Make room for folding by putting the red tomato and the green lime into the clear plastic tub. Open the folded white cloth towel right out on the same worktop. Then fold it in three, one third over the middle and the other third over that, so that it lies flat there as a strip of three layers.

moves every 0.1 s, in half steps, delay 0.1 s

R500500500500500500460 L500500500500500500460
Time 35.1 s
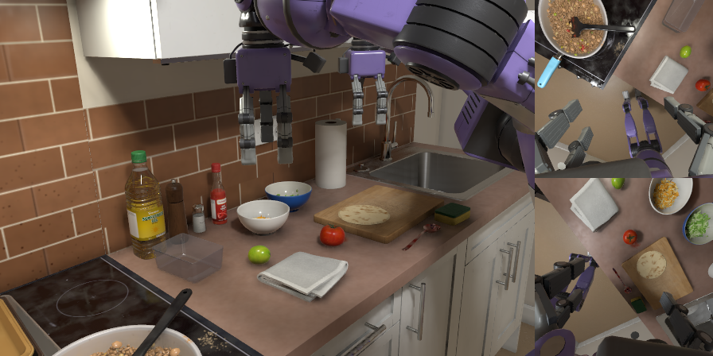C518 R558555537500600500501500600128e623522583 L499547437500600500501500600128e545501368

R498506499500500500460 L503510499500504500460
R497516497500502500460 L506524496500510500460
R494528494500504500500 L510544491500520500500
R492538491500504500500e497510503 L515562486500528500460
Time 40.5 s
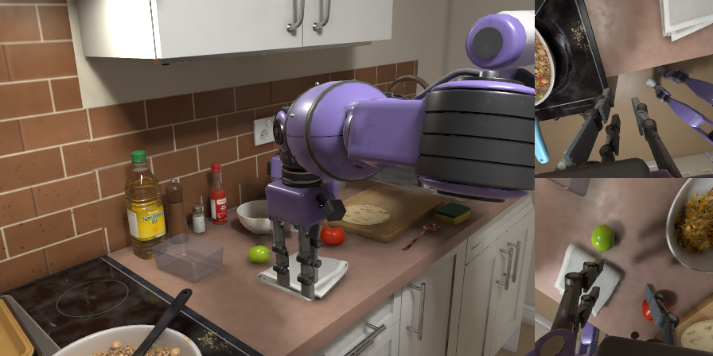C518 R511615526496599487539513591080e586560579 L512598427500600500571500570030e545524350

R471502473506496500500e458488481
R471496475506496502500e463484483
R476498479508494503500e466486482
R477494481508494503500e468486483
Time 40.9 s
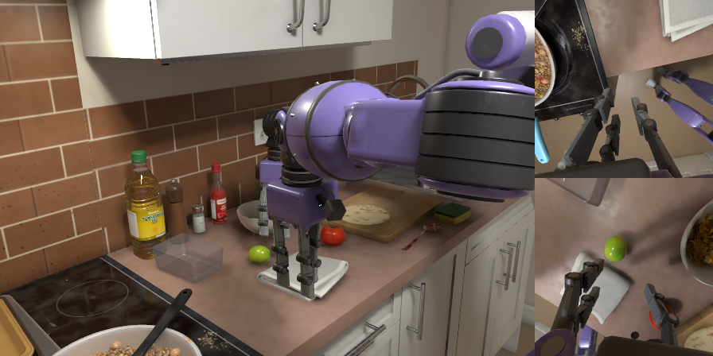C518 R505615520497600492535509593080e576558575 L512598427500600500571500570030e545524350

R479494482506496500500e470484483
R482496485506496500500e474486485
R483492488506496502500e479484487
R486496491506498502500e483488488
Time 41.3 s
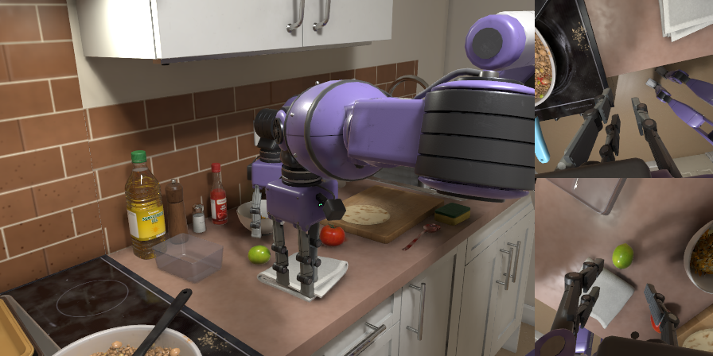C518 R500614517496600497532504595080e569555571 L512598427500600500571500570030e545524350

R487494494506498502500e486488491
R489496494504498501500e488490492
R493498496e493494496
R495496496502500501500e495494496
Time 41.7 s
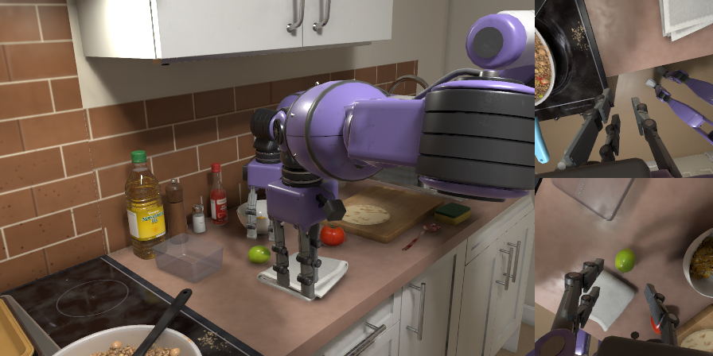C518 R497613515495600501530501595080e566552568 L512598427500600500571500570030e545524350

hold
hold
hold
R492510506500508500495
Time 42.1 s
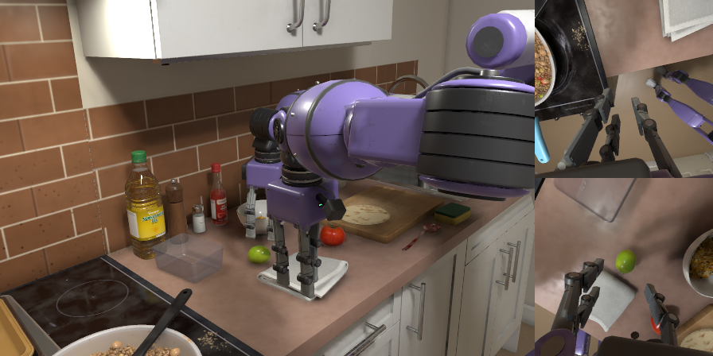C518 R497613515495600502530500595080e565552568 L512598427500600500571500570030e545524350

R482522509500516500500
R478536509500518500500
R478544507499520502500
R487552506
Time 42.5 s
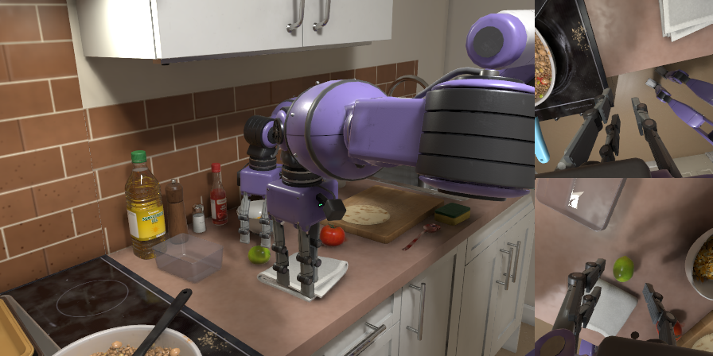C518 R493619516496600502541500591075e563554567 L512598427500600500571500570030e545524350

R494556504
R499554502
R498544499
R500526500
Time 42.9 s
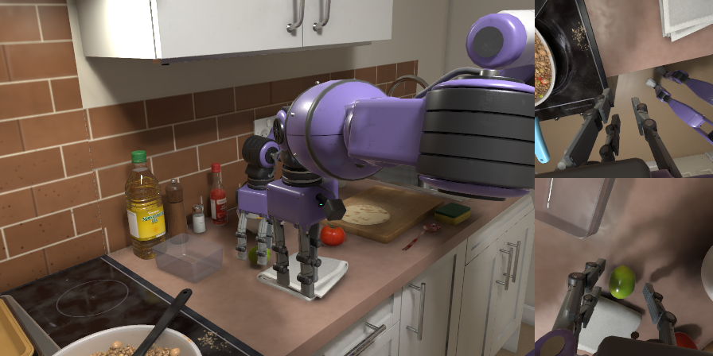C518 R492631517495600502544500590075e563560566 L512598427500600500571500570030e545524350

R500508500
hold
hold
R500500500500502500463
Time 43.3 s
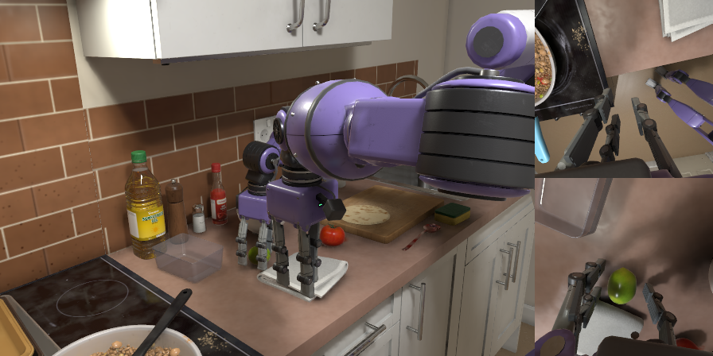C518 R492633517495600502544501590075e563561565 L512598427500600500571500570030e545524350

hold
hold
hold
hold
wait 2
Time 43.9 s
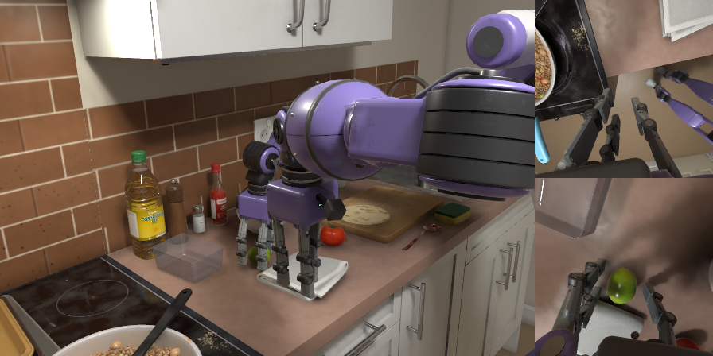C518 R492633517495600502545501589075e563561565 L512598427500600500571500570030e545524350

hold
hold
hold
hold
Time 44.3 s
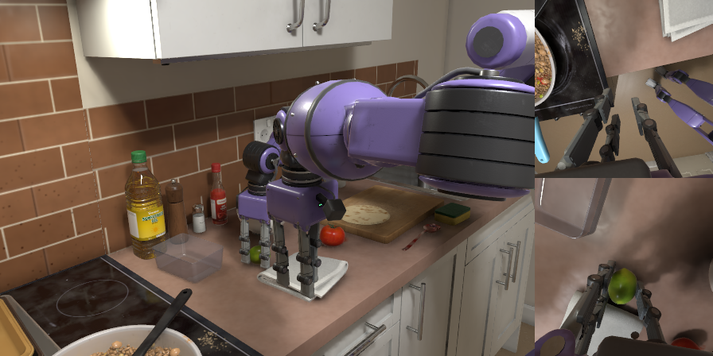C518 R492633517495600502545501589041e563561565 L512598427500600500571500570030e545524350

hold
R500498500
R497486501500510500500
R494472500499522502500
R490454499497534503500
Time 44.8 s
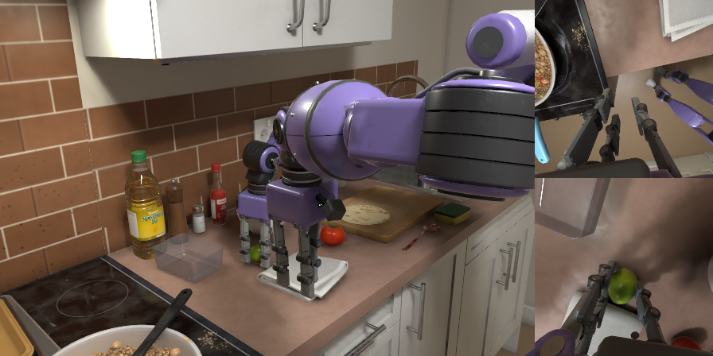C518 R492632517495600502546500589041e563561565 L512598427500600500571500570030e545524350

R488442498497544503500
R484440499497550503500
R477448499497550503500
R469456498497550503500
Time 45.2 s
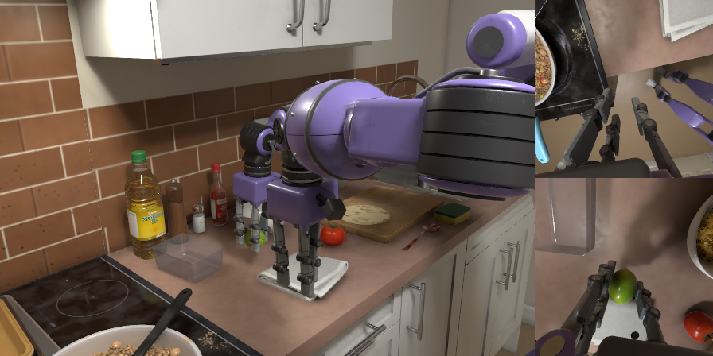C518 R489620517493600502573504568041e562557565 L512598427500600500571500570030e545524350

R463462496497550503500
R456472498497552503500
R450480498496552505500
R444488498496550505500
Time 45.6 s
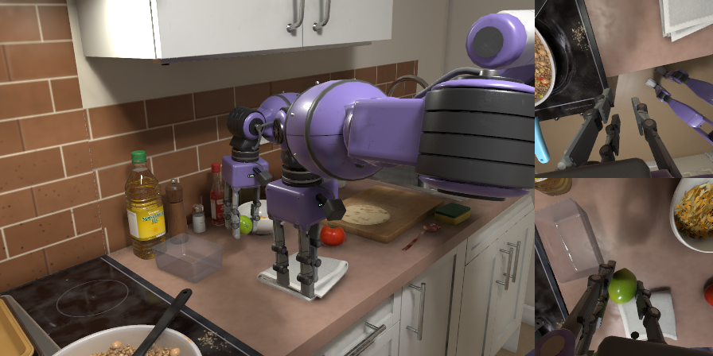C518 R481612516492600502594507535041e557555561 L512598427500600500571500570030e545524350

R440494496496550505500
R436500495496552505500
R434504496498552506500
R432504496498550506500
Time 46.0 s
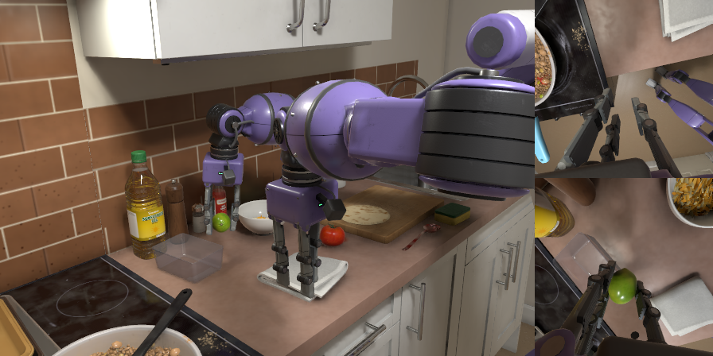C518 R468610516490599502599510495041e549556552 L512598427500600500571500570030e545524350

R431502497498550506500
R433502498498550506500
R437502497498546506500
R450502498498536506500
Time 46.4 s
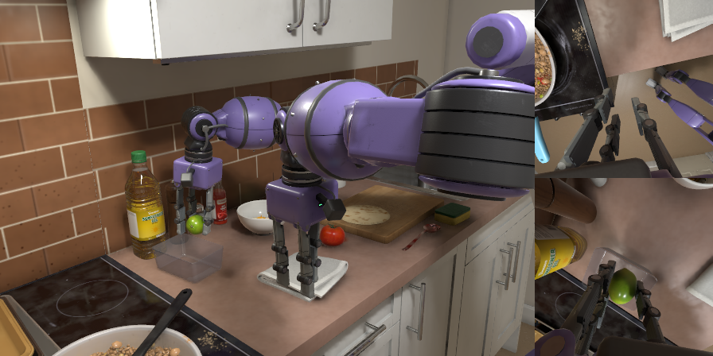C518 R453611515489599504590511457041e540556538 L512598427500600500571500570030e545524350

R465500498501526504500
R481500500501514503500
hold
L500500500
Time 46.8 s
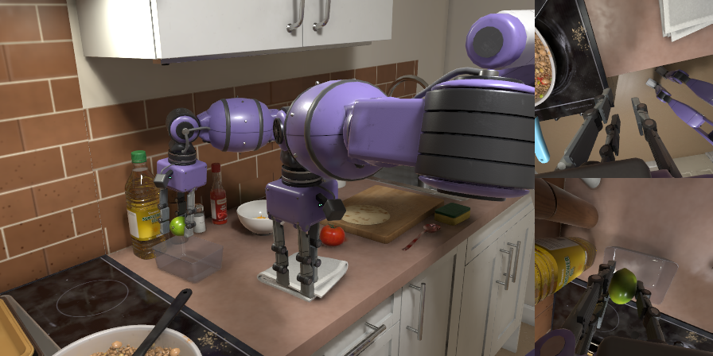C518 R445611515488599506578513439041e535555528 L512598427500600500571500570030e545524350

hold
R500504500
R500520500
R498538499
